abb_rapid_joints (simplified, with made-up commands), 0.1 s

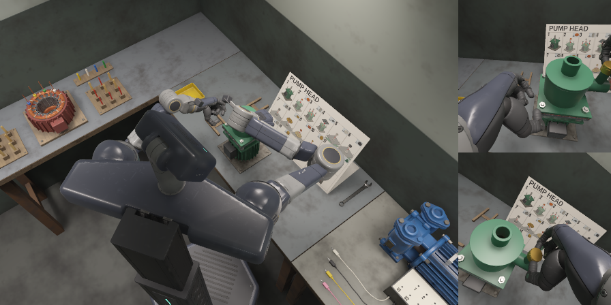R joints 27 78 -79 109 43 -109 105, 482 -95 257, 7 11 -99, 84 -55 0, 12, tips 17 29 106, 18 65 108, 7 45 63, -10 43 56, -22 42 51. L joints 43 40 -60 102 54 -70 32, 509 59 212, -11 -56 -82, -98 19 -1, 13, tips 17 -27 107, 17 -67 108, 7 -43 74, -10 -40 66, -21 -39 59. Torso joints 573. Base. Camera -329 -306 1466, 48 19 -86, 33 -94 -3
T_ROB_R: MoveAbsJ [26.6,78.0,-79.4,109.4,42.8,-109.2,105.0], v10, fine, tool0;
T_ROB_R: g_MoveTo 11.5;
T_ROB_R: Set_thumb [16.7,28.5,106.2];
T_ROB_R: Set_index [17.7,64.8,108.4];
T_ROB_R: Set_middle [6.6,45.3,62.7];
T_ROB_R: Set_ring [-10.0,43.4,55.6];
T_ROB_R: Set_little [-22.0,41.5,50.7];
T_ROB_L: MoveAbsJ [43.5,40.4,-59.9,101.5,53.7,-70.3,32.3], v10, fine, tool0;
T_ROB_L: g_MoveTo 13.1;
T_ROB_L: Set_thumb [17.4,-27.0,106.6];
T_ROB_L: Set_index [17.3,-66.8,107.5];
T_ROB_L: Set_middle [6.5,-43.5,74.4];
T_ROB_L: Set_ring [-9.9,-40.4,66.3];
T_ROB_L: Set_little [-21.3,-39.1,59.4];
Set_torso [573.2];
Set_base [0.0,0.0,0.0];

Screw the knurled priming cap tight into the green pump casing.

T_ROB_R: MoveAbsJ [26.5,77.9,-79.5,109.4,42.8,-109.1,105.1], v10, fine, tool0;
T_ROB_R: g_MoveTo 0.0;
T_ROB_R: Set_thumb [16.7,30.5,105.2];
T_ROB_R: Set_index [17.7,62.8,107.5];
T_ROB_R: Set_middle [6.6,44.6,62.4];
T_ROB_R: Set_ring [-10.3,42.7,55.9];
T_ROB_R: Set_little [-21.5,41.6,51.0];
T_ROB_L: g_MoveTo 12.9;
T_ROB_L: Set_thumb [17.3,-26.4,106.5];
T_ROB_L: Set_index [17.3,-67.4,107.8];
T_ROB_L: Set_middle [6.5,-43.6,74.6];
T_ROB_L: Set_ring [-9.9,-40.5,66.6];
T_ROB_L: Set_little [-20.8,-39.2,58.9];
Set_base [0.0,-0.1,0.0];
